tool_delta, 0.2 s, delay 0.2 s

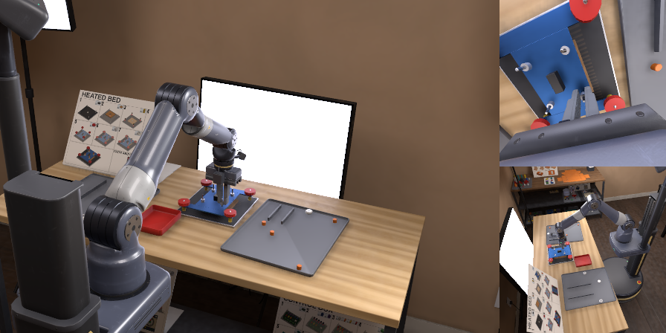R -58 923 1740, 0 100 0, 90 0 -44, 11. Base. Camera 976, 1 42 91, 100 -3 0

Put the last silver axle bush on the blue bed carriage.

R500500508500500500489 B500500500
